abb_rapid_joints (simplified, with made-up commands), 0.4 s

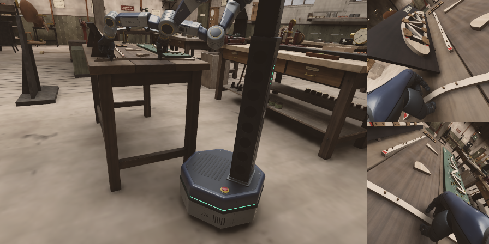R joints -68 44 61 76 -68 -78 57, 521 -53 876, 0 0 -100, 69 -73 0, 17, tips 15 24 124, 15 69 126, 6 43 74, -10 40 66, -21 39 60. L joints -11 59 46 38 -14 -59 -44, 714 184 875, 0 0 -100, -93 36 0, 16, tips 15 -25 124, 15 -69 125, 6 -43 74, -10 -41 66, -21 -39 59. Torso joints 624. Base. Camera -303 1139 1067, 43 -81 -40, -87 -48 5
T_ROB_R: MoveAbsJ [-68.4,43.8,60.7,76.5,-68.1,-78.1,56.5], v10, fine, tool0;
T_ROB_R: g_MoveTo 16.8;
T_ROB_R: Set_thumb [14.9,24.4,124.1];
T_ROB_R: Set_index [15.4,69.0,125.7];
T_ROB_R: Set_middle [6.1,43.5,74.3];
T_ROB_R: Set_ring [-9.9,40.0,65.9];
T_ROB_R: Set_little [-21.5,38.7,59.8];
T_ROB_L: MoveAbsJ [-11.1,59.3,46.0,38.0,-13.5,-58.9,-43.5], v10, fine, tool0;
T_ROB_L: g_MoveTo 16.2;
T_ROB_L: Set_thumb [14.7,-24.8,124.2];
T_ROB_L: Set_index [15.2,-68.7,125.4];
T_ROB_L: Set_middle [6.3,-43.3,74.2];
T_ROB_L: Set_ring [-9.8,-40.6,66.4];
T_ROB_L: Set_little [-21.0,-39.2,59.3];
Set_torso [623.6];
Set_base [0.0,0.0,0.0];

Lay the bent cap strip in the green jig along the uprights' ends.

T_ROB_R: g_MoveTo 4.1;
T_ROB_R: Set_thumb [15.0,33.1,124.9];
T_ROB_R: Set_index [15.5,58.7,125.8];
T_ROB_L: g_MoveTo 5.4;
T_ROB_L: Set_thumb [14.8,-32.2,124.2];
T_ROB_L: Set_index [15.3,-60.2,125.5];
Set_base [-0.1,-0.2,0.0];
